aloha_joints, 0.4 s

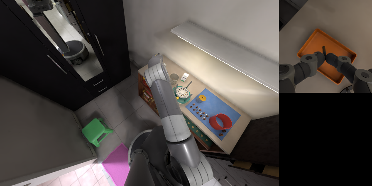R joints -61 69 -32 66 31 24 84, 701 539 116, 51 23 -83, 41 -91 0, 0, tips 0 -14 175, 30 95 176, 0 10 178, -30 95 176. Torso joints 763. Base. Camera -10 199 906, 37 30 -88, 64 -77 0
[-1.057, 1.203, -0.555, 1.156, 0.546, 0.417, 1.463, 0.00, 0.000, -0.014, 0.175, 0.030, 0.095, 0.176, 0.000, 0.010, 0.178, -0.030, 0.095, 0.176, 0.763, 0.000, 0.000, 0.000]

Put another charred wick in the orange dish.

[-1.043, 1.323, -0.545, 1.071, 0.581, 0.354, 1.506, 0.00, 0.000, 0.004, 0.167, 0.030, 0.094, 0.176, 0.000, -0.018, 0.164, -0.030, 0.095, 0.176, 0.763, 0.000, 0.000, 0.000]
